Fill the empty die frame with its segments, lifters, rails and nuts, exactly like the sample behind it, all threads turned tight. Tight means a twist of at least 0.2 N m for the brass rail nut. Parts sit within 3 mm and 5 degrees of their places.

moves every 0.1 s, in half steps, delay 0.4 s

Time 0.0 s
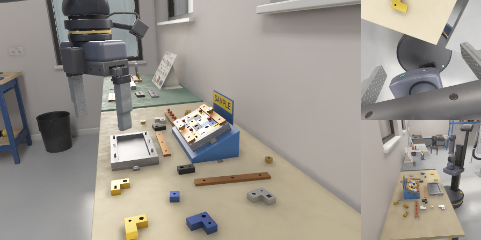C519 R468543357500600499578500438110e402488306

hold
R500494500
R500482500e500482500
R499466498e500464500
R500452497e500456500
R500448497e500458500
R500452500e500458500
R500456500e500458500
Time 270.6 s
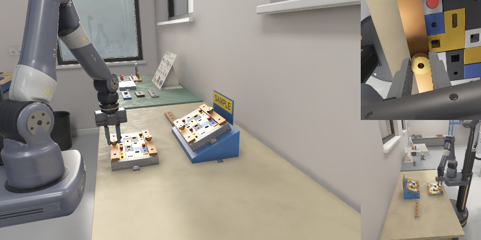C519 R436608486500600500596500527026e416476450

R500500500501620502500
R500500500502620503500
R500500500502618503500
R500500500501618502500
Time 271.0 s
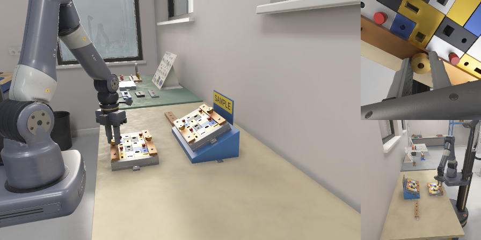C519 R436608486500600500582500443026e416476450

R500500500501618502500
R500500500501618502500
R500500500500618500500
R500500500500616500500
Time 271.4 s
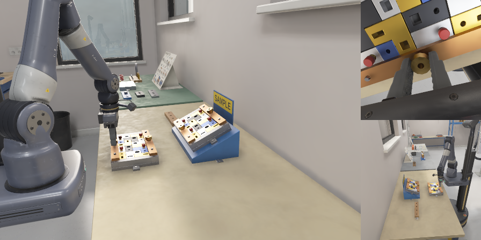C519 R436608486499600500507500400026e417476450

R500500500501616502500
R500500500501620502500
R500500500501618502500
R500500500501582502500
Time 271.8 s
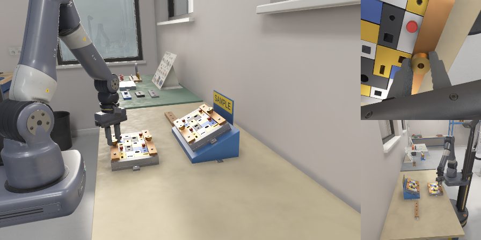C519 R436609486500600500427500432026e417476450

R500498500501536502500
hold
hold
R500498500500500500510
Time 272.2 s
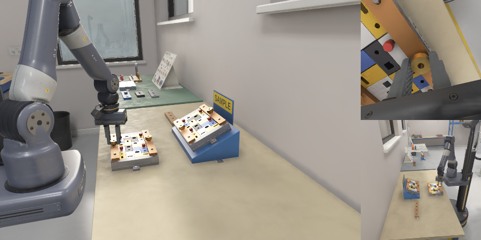C519 R436609486500600500401500513026e416476450

R500498500500500500507
hold
R500500497
R500500497501490502500
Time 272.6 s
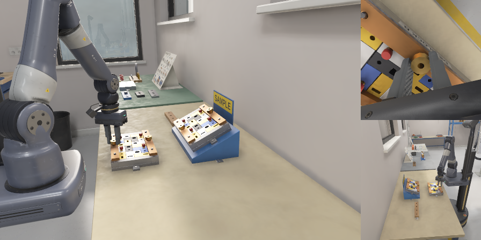C519 R436609486500600500404500528026e416476450

R500500497500464500500
R500500497500442500500
R499500498500434500500
R499498498502440499467
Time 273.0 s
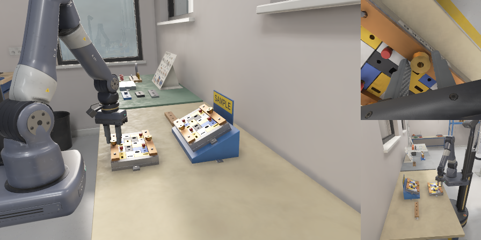C519 R436608487500600500404500528033e416476450

R499498498502464499500
hold
hold
R500500497500506500500
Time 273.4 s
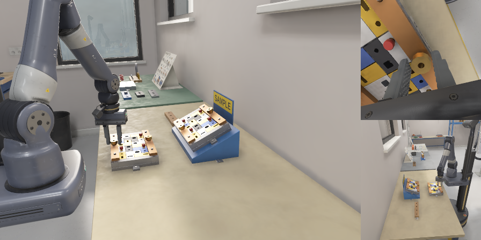C519 R436609486499600500400499492033e417476450

R500500497500528500500
R500500497500542500500
R500500497498528501500
hold
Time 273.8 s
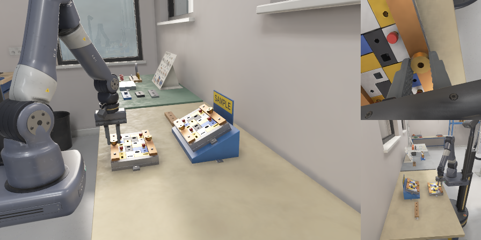C519 R436609487500600501403500476026e416476450

R499500498500504500500
hold
hold
R500500497500520500500
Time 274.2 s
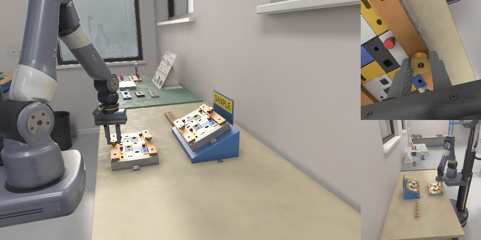C519 R436609486500600500400500496026e416476450

R500500497500536500500
R500500500500528500500
R500500500
hold
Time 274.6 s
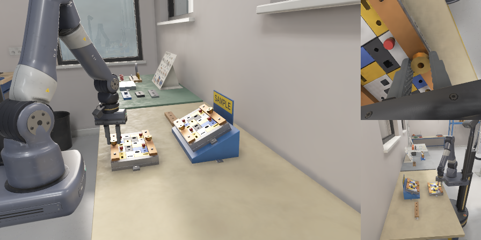C519 R436609486500600500400500497026e416476450

hold
R500500500501520502500
R500500500501536502500
R500500497500526500500
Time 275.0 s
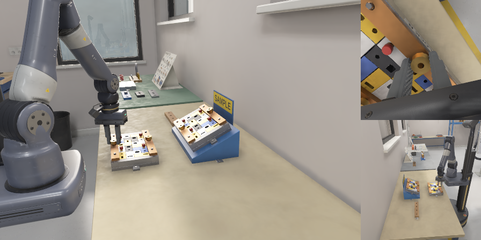C519 R436609486500600500401500514026e416476450

hold
R499500496500502500500
hold
R499500496500502500510
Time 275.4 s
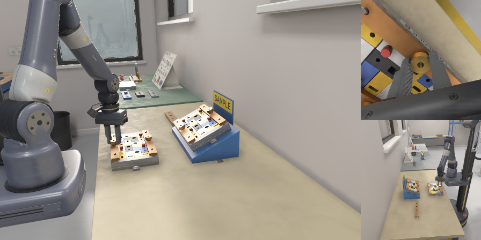C519 R436609487500600500404499527026e417476450

R499500496500502500508
hold
R500498500
R500498500500492500500
R500498497500456500500
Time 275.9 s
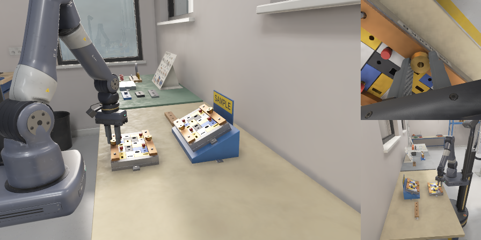C519 R436609487500600500405500531028e416476450

R500500497500418500500
R500500497502400499500
R500498500502396499500
R499498498502394499500
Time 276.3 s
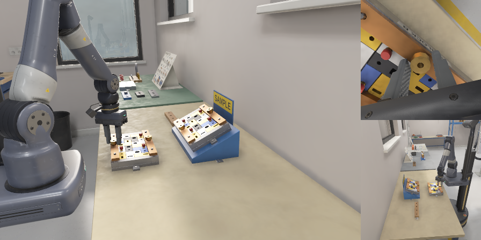C519 R436609487500600500404500529034e416476450

R499500498499396498500
R500500497499396498500
R502498499500404500467
R502498499500440500500
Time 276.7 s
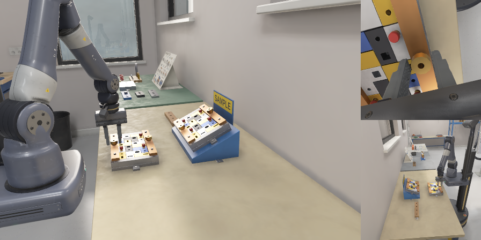C519 R436609486500600501408500461034e416476450

R500500497502478499500
R500500500
R500500500500502500500
R500500500500518500500
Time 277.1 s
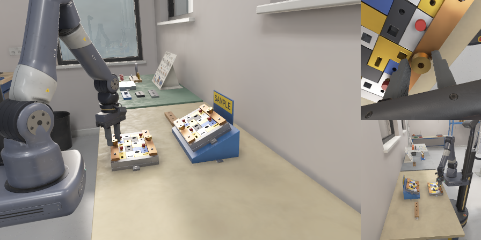C519 R436609486500600500460500408029e416476450

R500500500501534502500
R500500500501528502500
hold
hold
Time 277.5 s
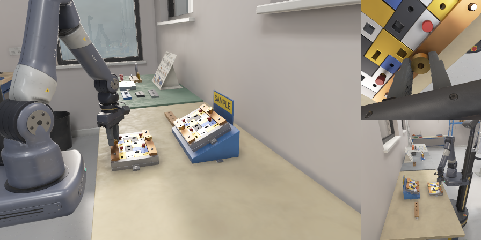C519 R436609486500600500469500405026e416476450

R500500500502504499510
R500500500502504499508
hold
hold
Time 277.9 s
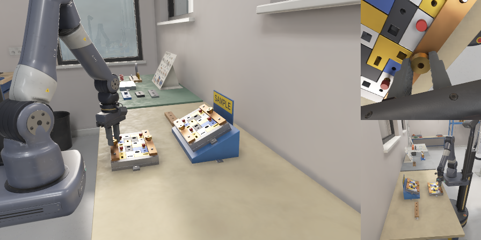C519 R436609486499600500455500411026e417476450

hold
hold
hold
R500498497
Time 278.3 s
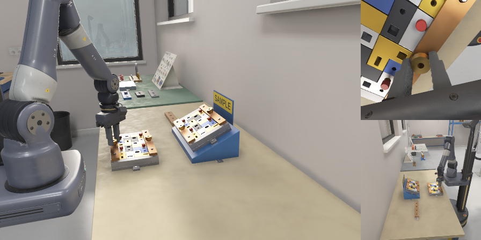C519 R436609486500600500454500411026e416476450

hold
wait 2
R500480497
R500458497500500500540
R499440498500500500540
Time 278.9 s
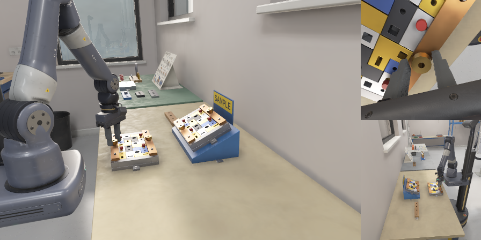C519 R436609487500600501453501412034e416476450

R499428498500500500540
R499422498500500500540
R500422497500500500540
R500422497498500501540
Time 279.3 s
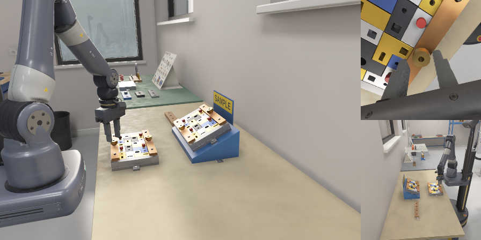C519 R436603486500600501453500412041e414474446

R500428497498500501538
R500456500
R500486500
hold
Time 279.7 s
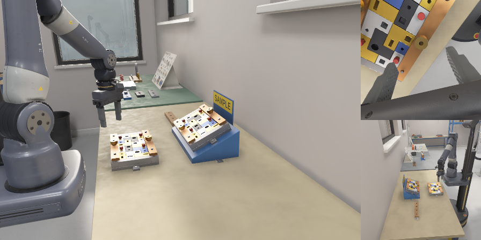C519 R436586486500600501453501412077e407470433

hold
hold
hold
hold
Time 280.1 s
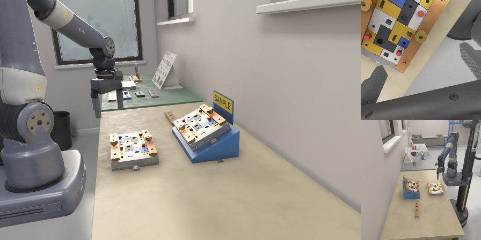C519 R436578486500600500453500412110e404469427

hold
hold
hold
hold
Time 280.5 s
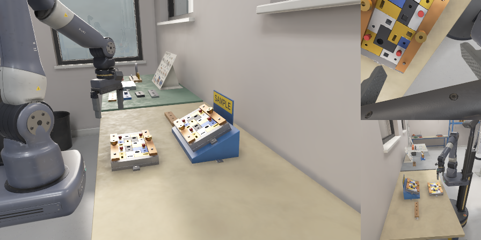C519 R436578486500600500453500412110e404469427

R500498497
hold
hold
hold
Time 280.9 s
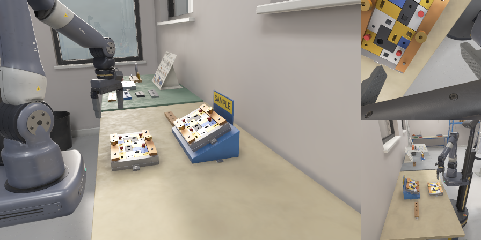C519 R436578486500600500453500412110e404469427

done
